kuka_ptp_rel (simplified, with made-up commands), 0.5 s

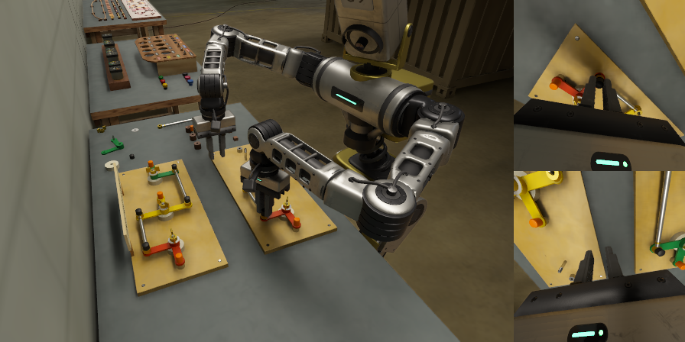R joints 111 51 -109 114 -80 82 -22, 401 -201 947, 0 0 -100, 99 -12 0, 22. L joints 83 26 -82 107 -95 96 103, 393 54 917, 1 0 -100, 38 -93 0, 14. Torso joints 373. Base. Camera 738 610 1496, -41 -71 -58, -86 51 -1

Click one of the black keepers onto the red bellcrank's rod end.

R: PTP_REL {A1 -0.11, A2 -0.14, A3 -0.01, A4 -0.35, A5 0.06, A6 -0.01, A7 -0.22}
L: PTP_REL {A1 -1.12, A2 -0.04, A3 -0.89, A4 -0.41, A5 -1.30, A6 -1.04, A7 -0.39}
L: GRIP(6.1)
